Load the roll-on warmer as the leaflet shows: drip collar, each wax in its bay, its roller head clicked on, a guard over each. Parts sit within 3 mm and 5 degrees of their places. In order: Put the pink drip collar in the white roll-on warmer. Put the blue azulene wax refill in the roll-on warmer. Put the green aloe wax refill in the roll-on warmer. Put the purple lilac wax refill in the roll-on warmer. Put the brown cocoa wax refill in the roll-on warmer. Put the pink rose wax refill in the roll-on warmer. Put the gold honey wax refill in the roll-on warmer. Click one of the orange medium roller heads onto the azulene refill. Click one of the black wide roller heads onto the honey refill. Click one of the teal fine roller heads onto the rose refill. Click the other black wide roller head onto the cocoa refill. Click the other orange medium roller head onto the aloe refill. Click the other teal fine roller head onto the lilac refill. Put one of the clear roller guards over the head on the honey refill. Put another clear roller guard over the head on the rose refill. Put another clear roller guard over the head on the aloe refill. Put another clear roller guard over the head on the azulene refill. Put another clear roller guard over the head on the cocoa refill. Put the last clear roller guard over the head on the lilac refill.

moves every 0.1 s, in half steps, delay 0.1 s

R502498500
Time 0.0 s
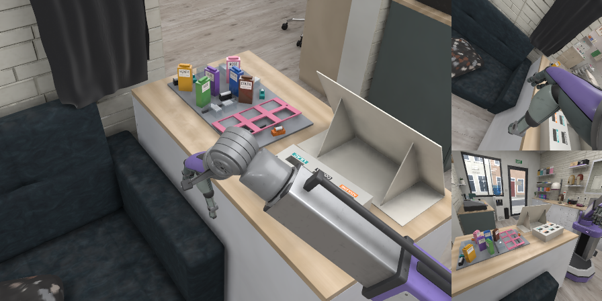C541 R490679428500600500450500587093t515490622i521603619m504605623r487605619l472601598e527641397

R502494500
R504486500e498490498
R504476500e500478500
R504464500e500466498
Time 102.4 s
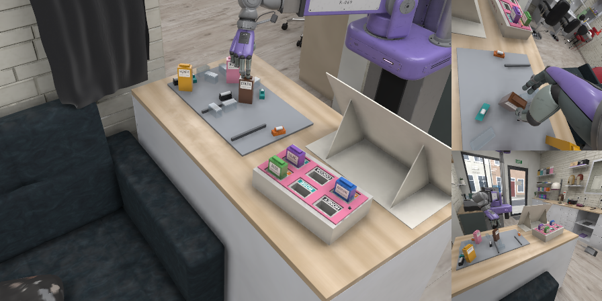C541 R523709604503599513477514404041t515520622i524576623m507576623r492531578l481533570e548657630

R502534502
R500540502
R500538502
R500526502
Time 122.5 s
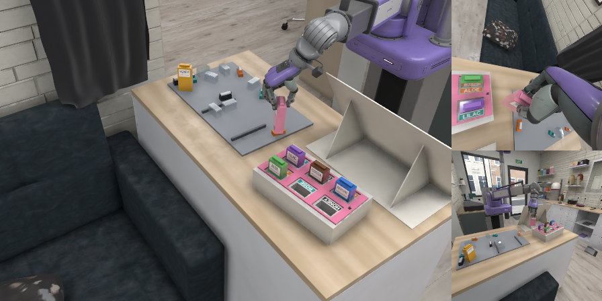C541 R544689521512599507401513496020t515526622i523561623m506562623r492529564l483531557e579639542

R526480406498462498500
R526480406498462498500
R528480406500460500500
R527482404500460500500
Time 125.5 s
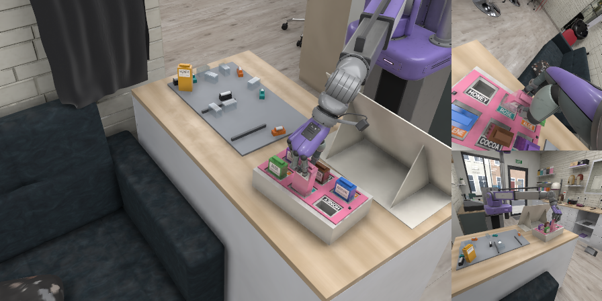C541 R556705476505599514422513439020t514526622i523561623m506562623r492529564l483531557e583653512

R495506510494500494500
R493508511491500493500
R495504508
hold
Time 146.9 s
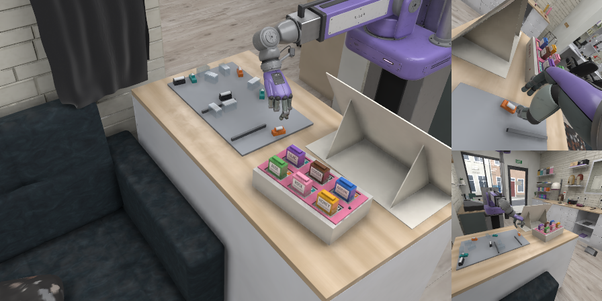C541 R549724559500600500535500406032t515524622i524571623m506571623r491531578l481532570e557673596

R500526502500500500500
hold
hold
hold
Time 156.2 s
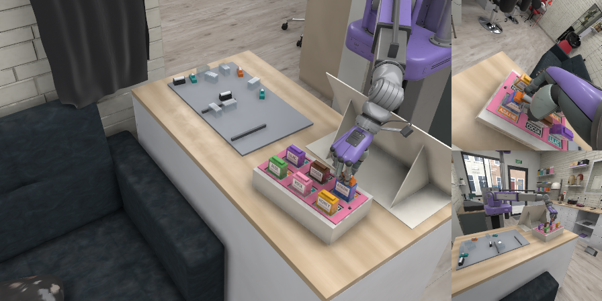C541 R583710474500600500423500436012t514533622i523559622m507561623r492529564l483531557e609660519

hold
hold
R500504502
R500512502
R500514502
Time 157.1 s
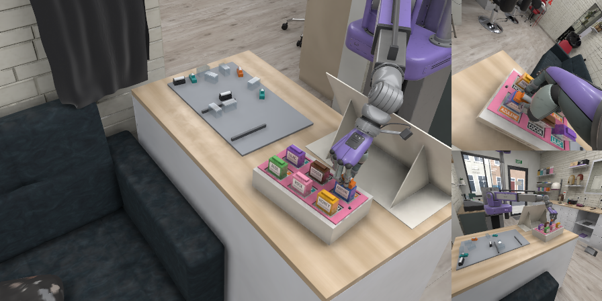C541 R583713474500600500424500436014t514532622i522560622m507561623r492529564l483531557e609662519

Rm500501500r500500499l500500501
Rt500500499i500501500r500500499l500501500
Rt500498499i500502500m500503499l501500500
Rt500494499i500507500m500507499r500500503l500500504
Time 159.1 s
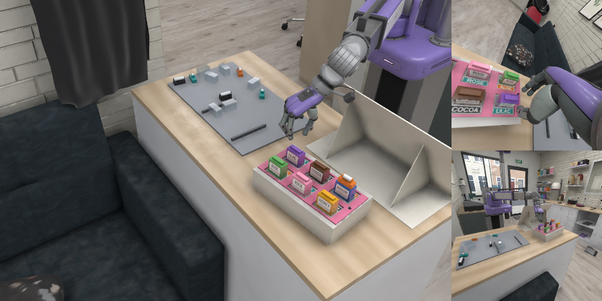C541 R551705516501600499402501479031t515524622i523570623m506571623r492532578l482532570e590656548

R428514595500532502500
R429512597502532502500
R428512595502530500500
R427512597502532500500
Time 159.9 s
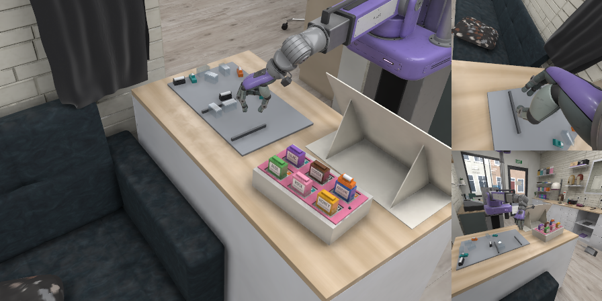C541 R523711552500600499402501521031t515524622i523570623m506571623r492532578l482532570e570660568

R427512597502532502500
R430512595500532502500
R430514595500532500500
R428514595502532500500
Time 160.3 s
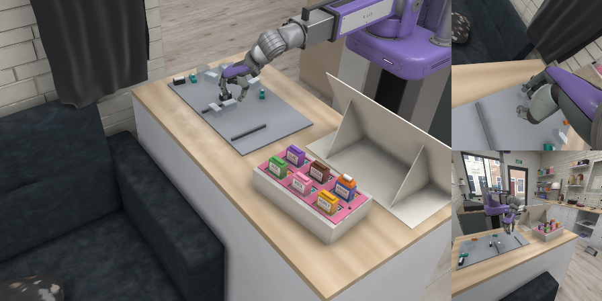C541 R507714574501600499410501544031t515524622i523570623m506571623r492532578l482532570e553663581

R428514595502532502500
R428512593502530502500
R430512593500530500500
R428512595500532500500
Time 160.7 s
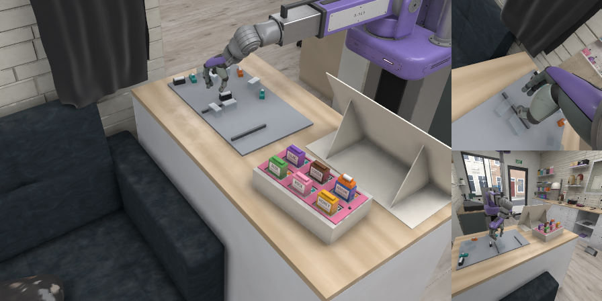C541 R492717594501600499422501563031t515524622i523570623m506571623r492532578l482532570e538666592

R428512595502532502500
R428512593502530502500
R428514595502530500500
R430514595500532500500
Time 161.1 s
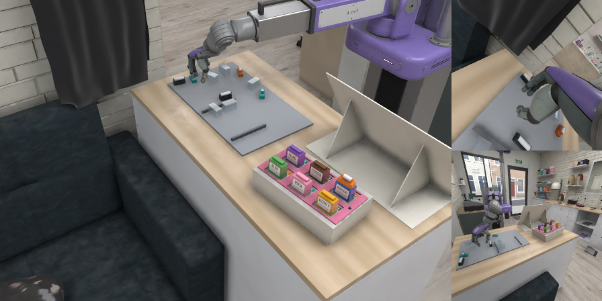C541 R479719611500600499436501577031t515524622i523570623m506571623r492532578l482532570e525668600

R430514595500532502500
R436518587502528502500
R441526578502526500500
R462536553500518500500
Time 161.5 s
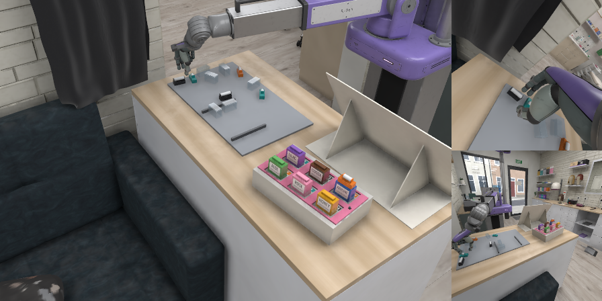C541 R463724631501600500456501590031t515524622i523570623m506571623r492532578l482532570e503672614

R484538525
R498524506502502502500
hold
hold
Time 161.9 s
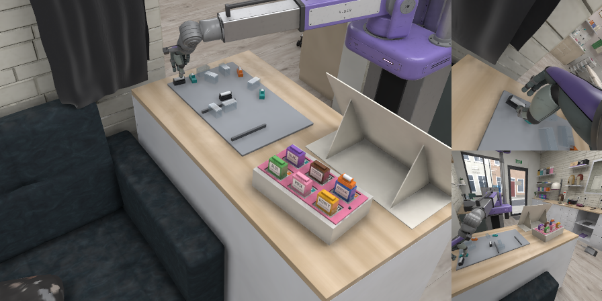C541 R461730634500600500459500591031t515524622i523570623m506571623r492532578l482532570e500677616

hold
hold
hold
R502498500
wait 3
R502516500
R502534500498502500500
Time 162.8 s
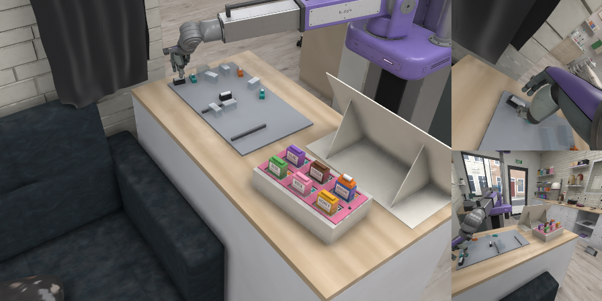C541 R461730634500600500459500591031t515524622i523570623m506571623r492532578l482532570e500678616

R500542500
R500538502
R502524502
hold
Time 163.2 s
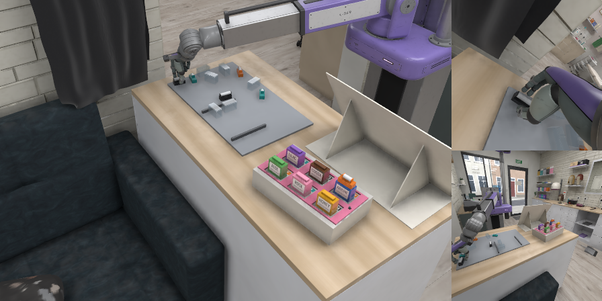C541 R461737634500600499460501592031t515524622i523570623m506571623r492532578l482532570e500684616

hold
Rt500502500i500499500m500497500
Rt500505500i500496500m500494500
Rm500494500
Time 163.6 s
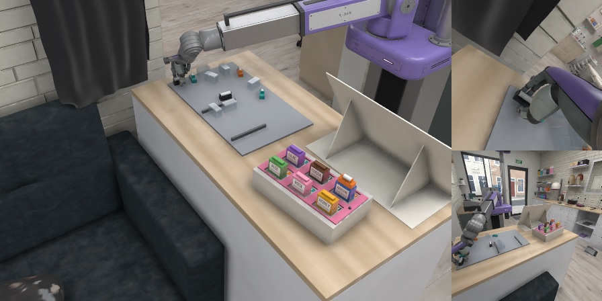C541 R461739634500600499460501592027t515527622i523569623m506568623r492532578l482532570e500685616

Rt500505500i500496500m500494500
Rt500504500i500496500m500494500
Rt500504500i500496500m500494500
Rt500499500i500495500m500499500
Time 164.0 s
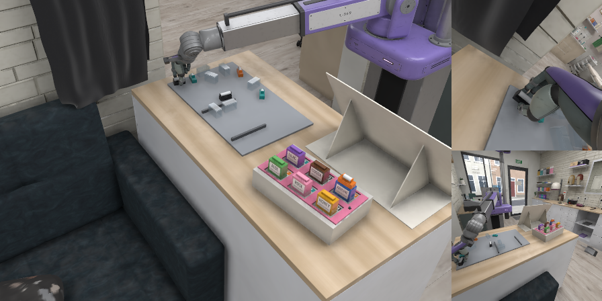C541 R461739634500600499460501592017t515531622i523564623m506562624r492532578l482532570e500685616

Rt500499500i500495499
Rt500504499i500499500m500496499
Rt501512497i500499500m500493498r500499497l501500499
Rt502516495i499497499m500492497r500499496l501499496
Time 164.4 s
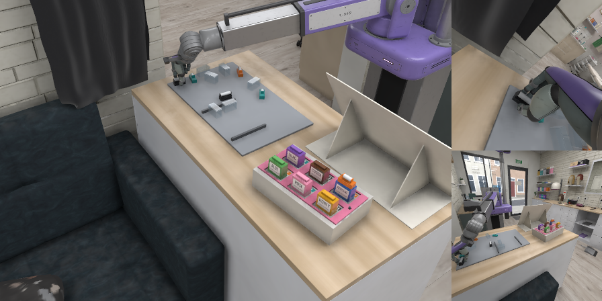C541 R461739634500600499460501592016t515531622i524562623m506560624r492531578l482532570e500685616

Rt502516494i499494498m500491496r500499496l502499496
Rt501514495r500499496l502499496
Rr500499496l502500496
Ri499494499r500499496l501499496
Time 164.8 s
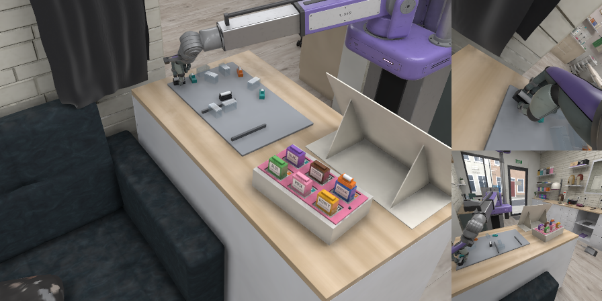C541 R461739634500600499460501592014t516532622i524562622m507560624r492530573l483531564e500685616

Rr500499496l501499496
Rr500499496l500500497
Rr500499496l500500498
R502488500r500499496l500500498
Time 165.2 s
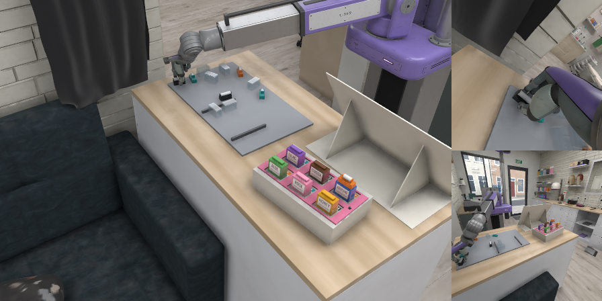C541 R461739634500600499460501592014t516532622i523562623m507560624r492529569l483530560e500685616

R504472498500498500500r500499496l500501498
R513454483500494500500
R527442460500486500500
R542446437500480500500r500501498l501500499
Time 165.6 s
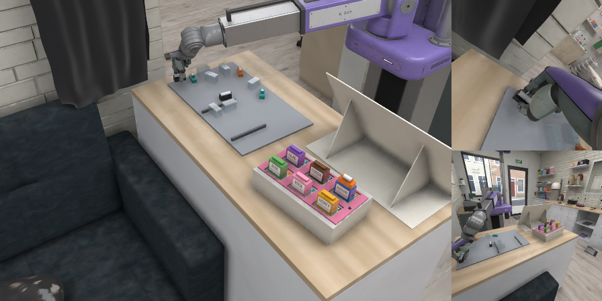C541 R463731630500600499456501590014t516532622i523562623m507560624r492528566l483531557e503678613

R555462420500474500500
R560478410500470500500
R562482405500468500500r499500498
R560482406498468500500
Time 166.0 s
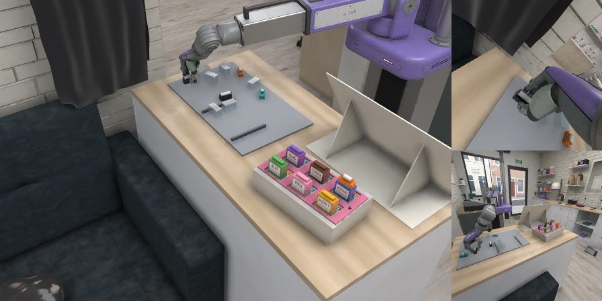C541 R475725612500600500438500579014t516532622i523562623m507560624r492529565l483531556e518673601

R560482408498468500500
R562482405498468500500
R562482407500468500500
R562482407500468500500
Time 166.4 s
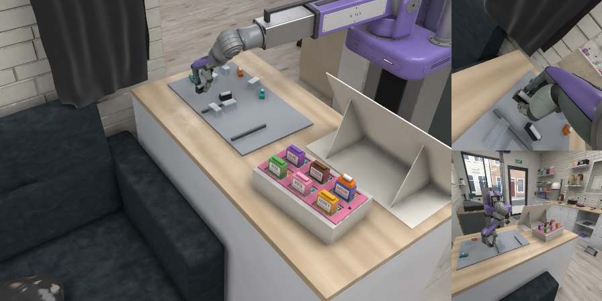C541 R486722595500600500424500565014t516532622i523562623m507560624r492528564l483531556e530671593

R560482408498468498500
R560482406498468498500
R560482408498470500500
R562482407498470500500
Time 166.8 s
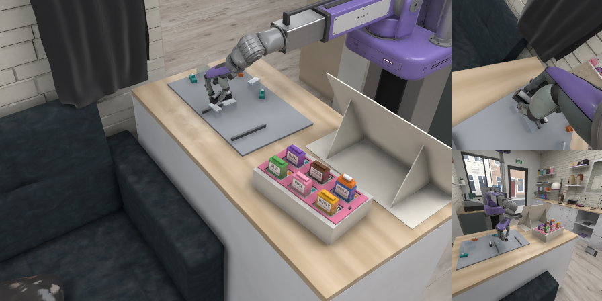C541 R498718575500600500411500546014t516532622i523562623m507560624r492528564l483531556e544668581

R562482407498468498500
R560482408500468498500
R560482408500468500500
R560482406498468500500
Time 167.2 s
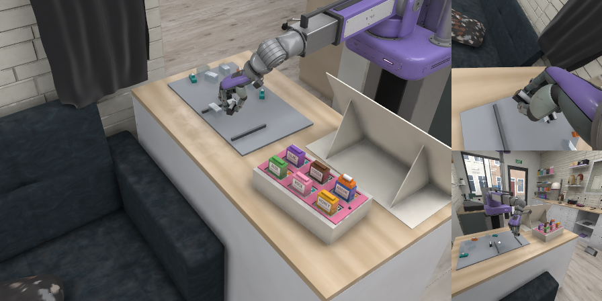C541 R512715553500600501403500523014t516532622i523562623m507560624r492528564l483531556e559664568

R560482408498468498500
R560482408498468498500
R560482408498468500500
R560482408498468500500
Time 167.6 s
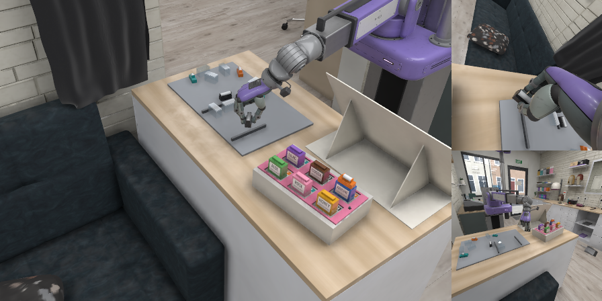C541 R523712536500600500400500503014t516532622i523562623m507560624r492528564l483531556e566662559

R560480410500470498500
R560480408498470498500
R560482408498468500500t499513496m499490496l500500501
R558482410498468500500
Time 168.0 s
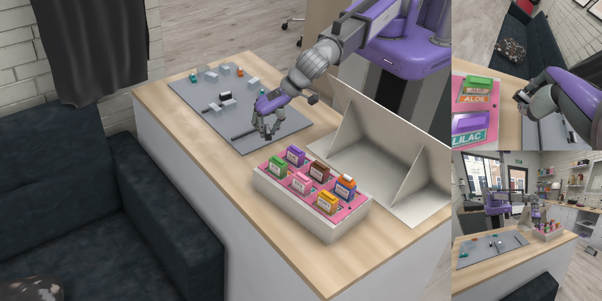C541 R537708514500600500402500478014t515532622i523562623m507560624r492528564l483531556e577658545

R558482410498468498500
R560482408498468498500
R560480408498468500500
R558480408500468500500
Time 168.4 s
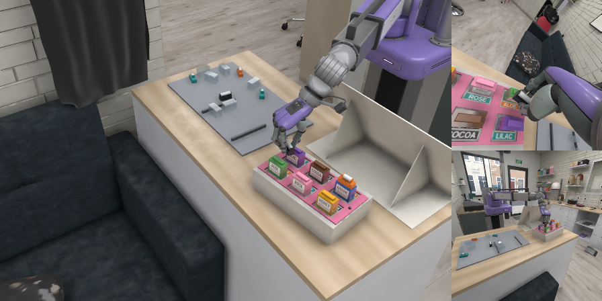C541 R548705497500600500409500459014t515531622i523562623m506560624r492528564l483531556e583656535

R558480408500468500500t501514495i500496499
R560482408498468498500
R562482407498468498500
R556494414498470498500
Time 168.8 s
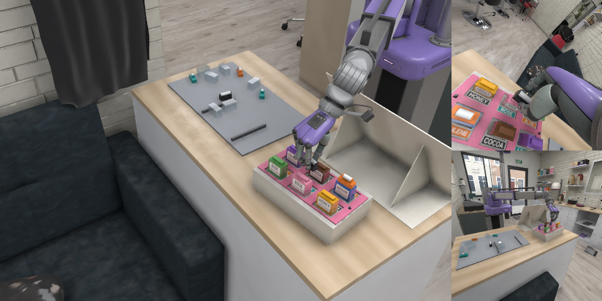C541 R560701477500600501420501440014t515532622i524562623m506560624r492528564l483531556e589653522

R551514424498474500500
R536532443498480500500
R520540471
R506532494
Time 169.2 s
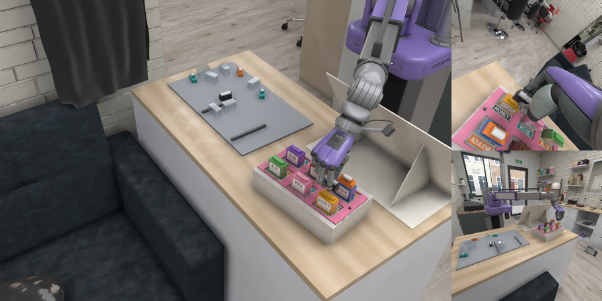C541 R570707462500600501432501427014t515532622i524562623m506560624r492528564l483531556e595657509

R500514504
hold
hold
hold
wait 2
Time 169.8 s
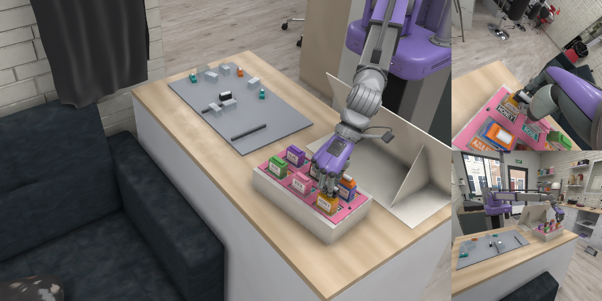C541 R570709462500600500432500427014t515532622i524562623m506560624r492528564l483531556e595659509

R498496504
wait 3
R500500504
R500504504
R500506504
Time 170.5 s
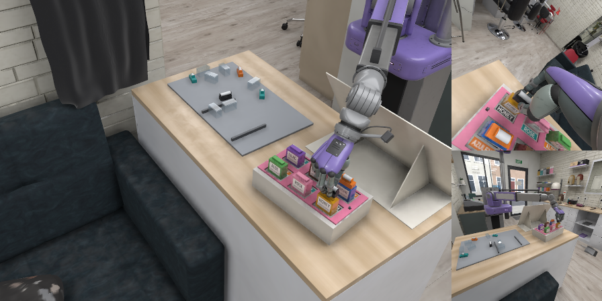C541 R570709463500600500432500427014t515532622i524562623m506560624r492528564l483531556e595659509

R500506502
R500506502
R500506502
R500504504
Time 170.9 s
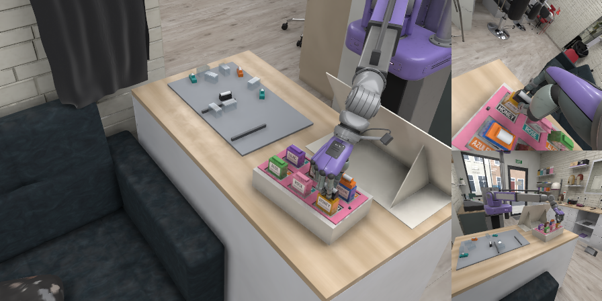C541 R569710463500600500432500427014t515532622i524562623m506560624r492528564l483531556e595660509

hold
hold
R500502502t502518493i499493498m499487493r500501499l501500502
R500506502t504532485i497485496m498480489r500501500l501500503
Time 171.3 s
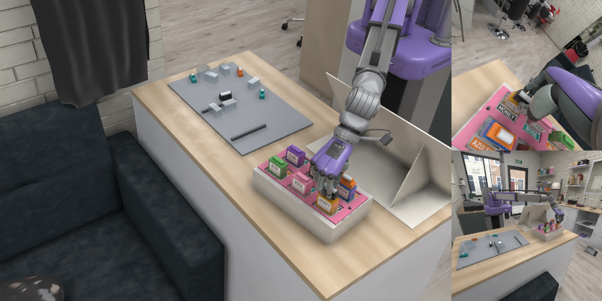C541 R570711463500600500432500427014t515532622i524562623m506560624r492528564l483531556e595661509

R500510502t507544472i496477491m498473483l501500502
R500516504r500500498
R500522504t507544472l501500500
R500526504502500498500i497477491
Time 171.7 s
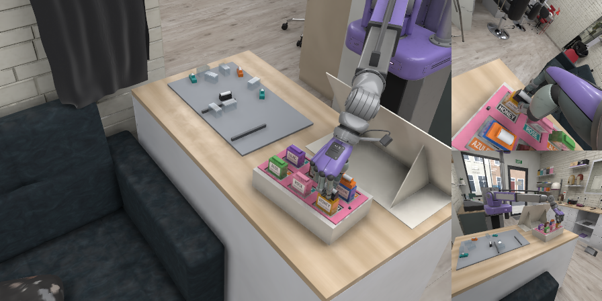C541 R569712463500600500432500427012t516533621i522561622m506559623r492529565l483530558e595662509

R500530502t507544471i497476491m498475485
R500532502
R502530502
R502526502
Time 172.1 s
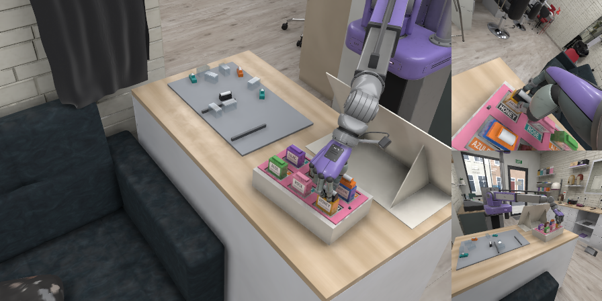C541 R569713463500600500431500427012t517533622i527560622m507559622r492529565l483530557e594663509

R502514502
R502500502
R502490502
R502484502500498500500
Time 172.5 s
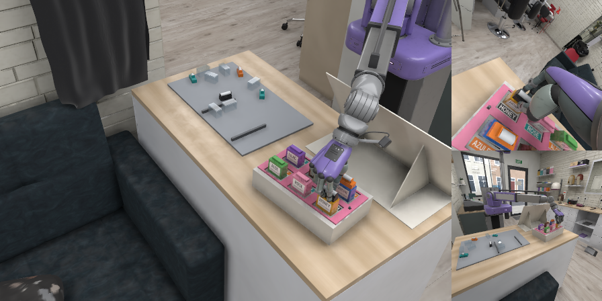C541 R569713463501600500431501427012t517533622i527560622m507559623r492529565l483530557e594663509

R500480504
R500480504
R500486504
hold
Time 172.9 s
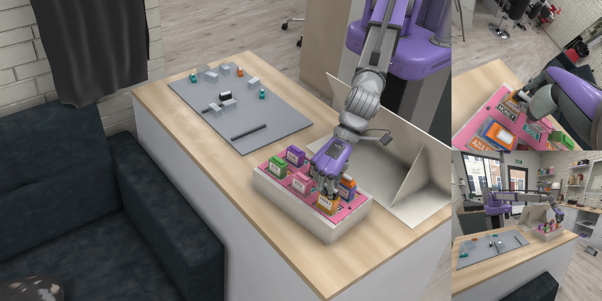C541 R569710463501600500432501427012t517532622i527560622m507559623r492529565l483530557e594660509

hold
R500504504
R500510504
R502512502
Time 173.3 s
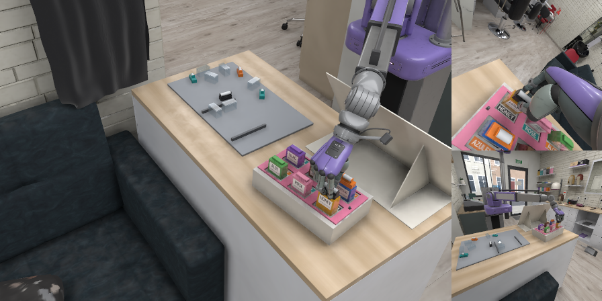C541 R569711463501600500432501427012t517532622i527560622m507559623r492529565l483530557e594660509

R502510502t504536481i494483494m498481490l500501500
Rt501513495i497494498m499493497r500500499l500501500
Rt500499500i501500500m500501500r500500501l500500501
Ri501500500r500500501l500499500
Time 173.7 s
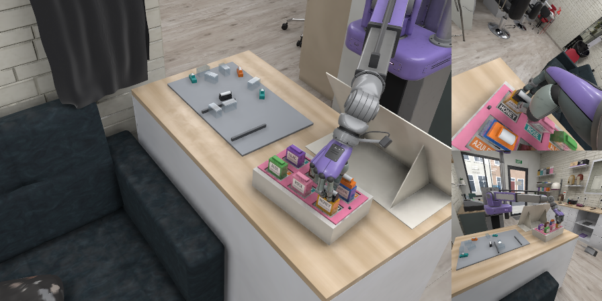C541 R570713463501600500432501427015t517531622i526562623m507560623r492529564l483531557e594662509

Ri501500500m500501500
Rt500500499i500501500r500500499
Rt500498499i500503500m500503499
Rt500495500i500507501m500507500r500500503l501500504
Rt499494500i498509500m500510500r499501507l500501508
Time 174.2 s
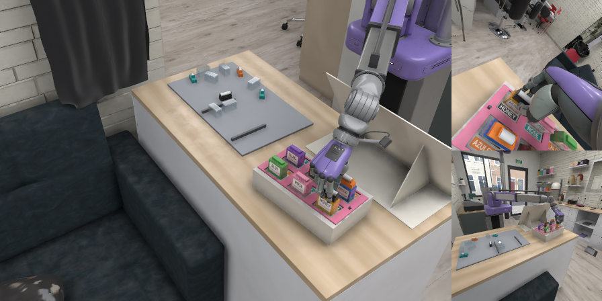C541 R570713463501600500432501427020t517529621i527565623m507563623r492529565l482530557e594662509

Ri497506500r499501505l500501506
Rt499498500i497502499m499503500r500500503l500502509
Rt499500500m499500500r500501503
R500494502i499499500r500501503l500501506
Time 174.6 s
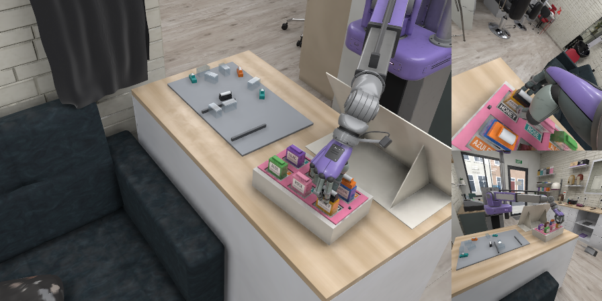C541 R570713463501600500432501427033t516524622i524571623m506572623r492529572l482531566e594662509

R498478504m500499500r499501503l500501502
R497458510r499501503l500501502
R486438529500502500500l500501502
R475428550500504500500
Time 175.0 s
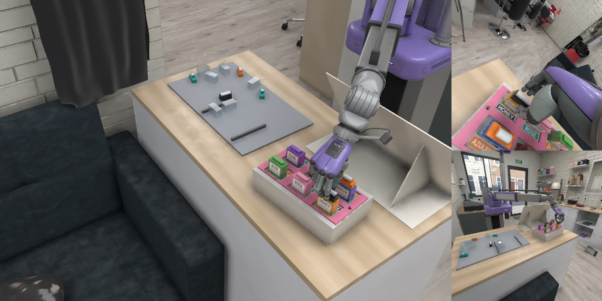C541 R569707464501600500432501427032t515524622i524571623m506571623r491531577l481532569e594656511

R461448575500506500500
R450478594500508500500
R443500604500508500500
R443510606500508500500
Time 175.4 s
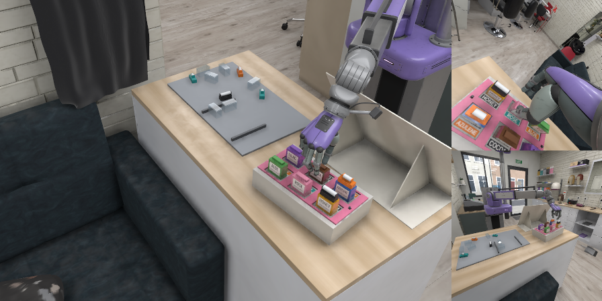C541 R560699479501600500429501430031t515524622i524571623m506571623r491531578l481532570e587651527

R445514606500508500500
R445514604500508500500
R445514604502508502500
R443514606502508502500
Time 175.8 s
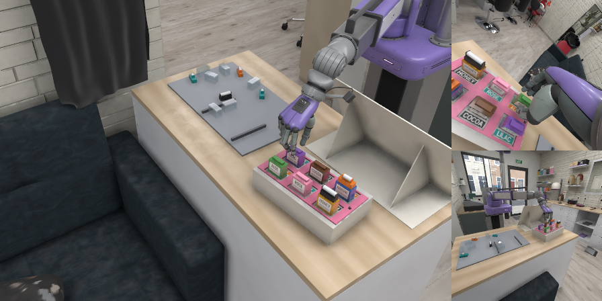C541 R549702500501600499425500434031t515524622i524571623m506571623r491531578l481532570e579654545

R443516606502508500500
R443516606500508500500
R445514604500508500500
R445514604500510500500
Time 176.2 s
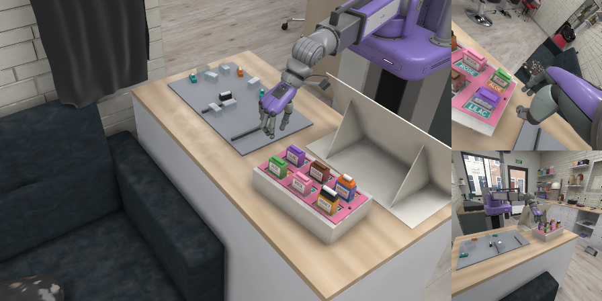C541 R539706519501600500422501438031t515524622i524571623m506571623r491531578l481532570e573657559

R445514604502510500500
R445514604502508502500
R445514604500508502500
R443514606500508500500
